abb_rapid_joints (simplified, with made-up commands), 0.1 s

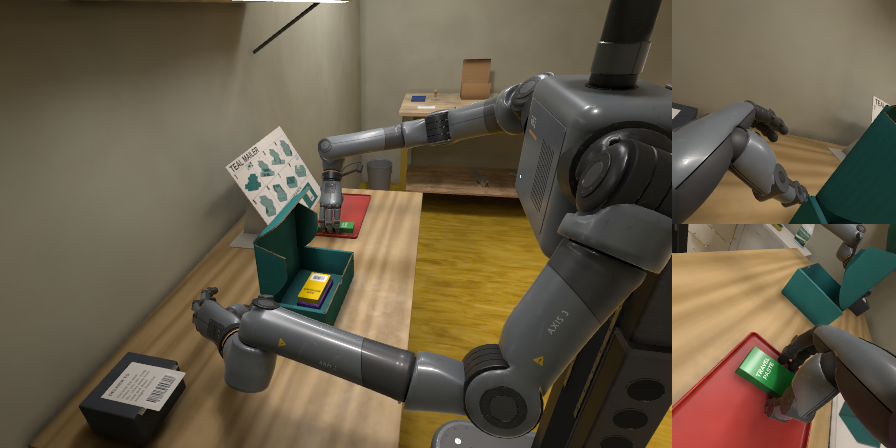R joints 45 52 -44 55 107 -81 -96, 585 -357 906, 0 0 -100, -8 100 0, 51, tips 17 13 124, 27 80 125, 6 80 125, -16 81 121. L joints 20 22 -5 81 85 -43 4, 682 148 994, 13 -90 -41, -98 -6 -19, 75, tips 17 -1 124, 28 -92 125, 6 -92 124, -17 -93 121. Torso joints 766. Base. Camera 317 685 1506, 22 -85 -49, -97 -22 -4
T_ROB_R: MoveAbsJ [45.3,52.4,-44.1,55.0,107.3,-81.4,-95.8], v10, fine, tool0;
T_ROB_R: g_MoveTo 50.9;
T_ROB_R: Set_thumb [16.9,12.9,123.8];
T_ROB_R: Set_index [26.6,80.3,124.8];
T_ROB_R: Set_middle [5.6,80.4,124.7];
T_ROB_R: Set_ring [-15.6,80.9,121.2];
T_ROB_L: MoveAbsJ [20.0,22.4,-4.7,80.8,84.9,-43.1,3.7], v10, fine, tool0;
T_ROB_L: g_MoveTo 74.6;
T_ROB_L: Set_thumb [16.8,-1.1,123.8];
T_ROB_L: Set_index [27.7,-92.1,124.7];
T_ROB_L: Set_middle [5.6,-92.4,124.2];
T_ROB_L: Set_ring [-16.7,-92.9,120.9];
Set_torso [765.8];
Set_base [0.0,0.0,0.0];

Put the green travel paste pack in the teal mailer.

T_ROB_R: MoveAbsJ [45.3,52.5,-44.1,55.1,107.3,-81.4,-95.7], v10, fine, tool0;
T_ROB_R: g_MoveTo 43.2;
T_ROB_R: Set_thumb [16.8,16.5,123.8];
T_ROB_R: Set_index [26.6,75.4,124.8];
T_ROB_R: Set_middle [5.6,75.6,124.7];
T_ROB_R: Set_ring [-15.6,75.9,121.2];
T_ROB_L: g_MoveTo 75.0;
T_ROB_L: Set_thumb [16.9,-0.9,123.8];
T_ROB_L: Set_index [27.8,-92.3,124.7];
T_ROB_L: Set_middle [5.6,-92.6,124.2];
T_ROB_L: Set_ring [-16.8,-92.7,120.9];
